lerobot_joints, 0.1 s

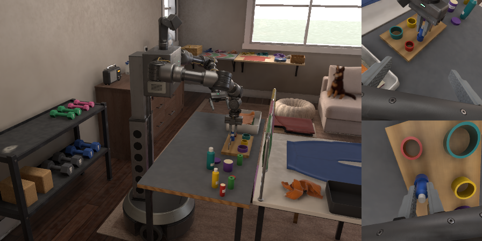R joints 87 4 -118 80 -61 2 85, 529 -72 73, 0 0 -100, 99 -14 0, 20. L joints 69 53 -99 129 -21 -23 73, 434 113 179, 32 -71 -63, -91 -41 0, 107. Torso joints 795. Base. Camera 524 -2008 906, -16 92 -36, 98 18 1
{"right_j1.pos": 86.8, "right_j2.pos": 4.5, "right_j3.pos": -118.5, "right_j4.pos": 80.2, "right_j5.pos": -61.1, "right_j6.pos": 1.7, "right_j7.pos": 85.2, "right_grip.pos": 18, "left_j1.pos": 68.8, "left_j2.pos": 52.9, "left_j3.pos": -99.3, "left_j4.pos": 129.3, "left_j5.pos": -21.1, "left_j6.pos": -22.7, "left_j7.pos": 73.5, "left_grip.pos": 98, "t1.pos": 794.7, "forward.pos": 0.0, "left.pos": 0.0, "turn_left.pos": 0.0}

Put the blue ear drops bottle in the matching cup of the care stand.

{"right_j1.pos": 86.1, "right_j2.pos": 4.3, "right_j3.pos": -118.7, "right_j4.pos": 79.4, "right_j5.pos": -60.7, "right_j6.pos": 1.5, "right_j7.pos": 84.7, "right_grip.pos": 14, "left_j1.pos": 68.8, "left_j2.pos": 52.9, "left_j3.pos": -99.3, "left_j4.pos": 129.3, "left_j5.pos": -21.1, "left_j6.pos": -22.7, "left_j7.pos": 73.5, "left_grip.pos": 98, "t1.pos": 794.7, "forward.pos": 0.1, "left.pos": 0.0, "turn_left.pos": 0.0}
